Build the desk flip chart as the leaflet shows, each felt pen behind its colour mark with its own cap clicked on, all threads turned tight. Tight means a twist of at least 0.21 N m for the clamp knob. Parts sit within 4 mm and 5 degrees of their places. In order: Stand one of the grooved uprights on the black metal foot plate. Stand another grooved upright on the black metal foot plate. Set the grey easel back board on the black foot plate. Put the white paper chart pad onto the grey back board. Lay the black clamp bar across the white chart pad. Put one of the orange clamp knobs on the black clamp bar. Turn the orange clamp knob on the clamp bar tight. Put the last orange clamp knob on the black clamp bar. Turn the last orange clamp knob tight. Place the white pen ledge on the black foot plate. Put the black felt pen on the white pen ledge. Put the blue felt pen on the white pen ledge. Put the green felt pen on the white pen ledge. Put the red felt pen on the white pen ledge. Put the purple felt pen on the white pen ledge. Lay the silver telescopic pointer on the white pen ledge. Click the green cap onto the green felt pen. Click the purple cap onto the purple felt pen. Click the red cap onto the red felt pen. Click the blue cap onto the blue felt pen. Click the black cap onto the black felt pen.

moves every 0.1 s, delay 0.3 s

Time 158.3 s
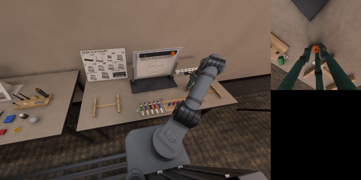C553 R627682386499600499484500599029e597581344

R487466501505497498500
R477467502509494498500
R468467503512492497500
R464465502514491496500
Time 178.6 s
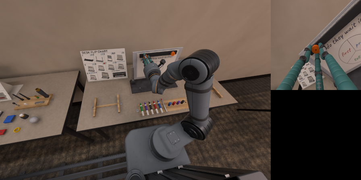C553 R516604401483501599598509517030e547552306

R500499500491501554500
R500499499491501554500
R500499500491500554500
R500499500491500554500
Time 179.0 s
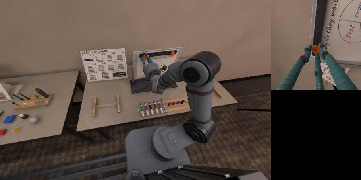C553 R516604401483500599559580510030e548553304

R500499499491501554500
R500499499491501554500
R500499500491500553500
R500499500491500553500
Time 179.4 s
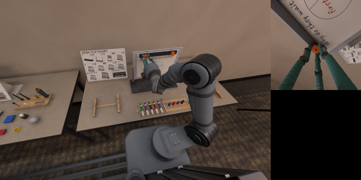C553 R516604401483500599491600498030e548554303

R500499500490500554500
R500499499491500554500e500499500
R500499499491501554500
R500499500490501554500
